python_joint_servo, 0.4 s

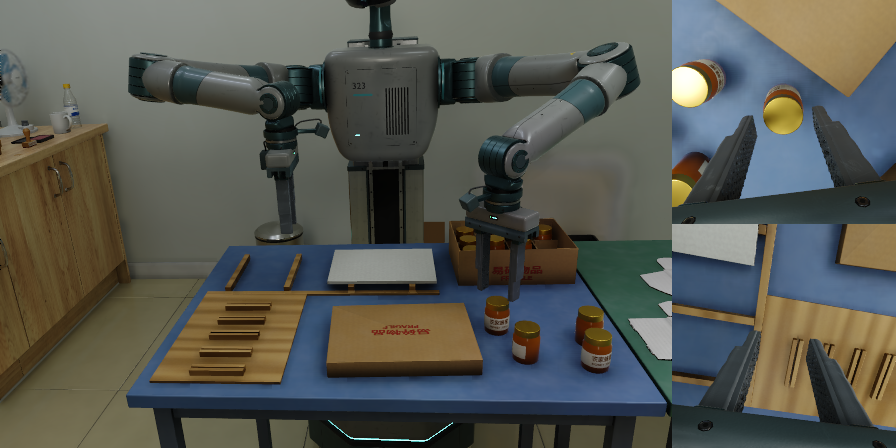R joints 104 41 -103 115 -82 82 -20, 545 -187 186, 0 0 -100, 100 4 0, 47. L joints 100 36 -116 92 -82 70 10, 653 236 86, 0 0 -100, -68 -73 0, 58. Torso joints 682. Base. Camera 1677 62 603, -93 -12 -35, -11 99 -5
right.servo_j([1.821, 0.713, -1.805, 2.006, -1.434, 1.428, -0.349])
right.gripper.move(0.047)
left.servo_j([1.749, 0.629, -2.031, 1.607, -1.435, 1.215, 0.173])
left.gripper.move(0.058)
torso.move(0.682)
base.move(0.000, 0.000, 0.000)

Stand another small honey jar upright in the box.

right.servo_j([1.820, 0.712, -1.805, 2.005, -1.434, 1.428, -0.350])
left.servo_j([1.740, 0.622, -2.054, 1.604, -1.443, 1.185, 0.177])
